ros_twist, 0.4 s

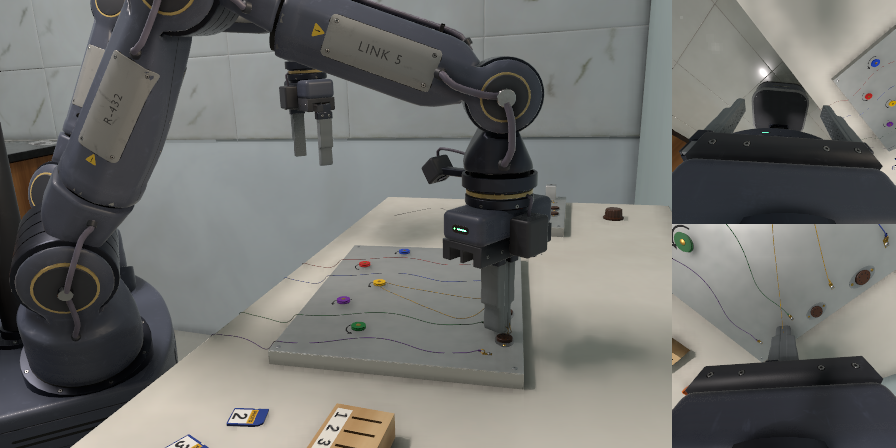R 461 -472 835, 0 0 -100, 97 25 0, 0. L 446 -1 951, 0 0 -100, 0 -100 0, 110. Camera 109 -913 1096, 36 89 -27, 92 -39 -6

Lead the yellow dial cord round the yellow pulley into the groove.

right_twist: {linear: {x: -0.002, y: -0.001, z: 0.002}, angular: {x: 0.00, y: 0.00, z: 0.00}}
right_gripper: {position: 0.000}
left_twist: {linear: {x: 0.000, y: 0.000, z: 0.000}, angular: {x: 0.00, y: 0.00, z: 0.00}}
left_gripper: {position: 0.110}
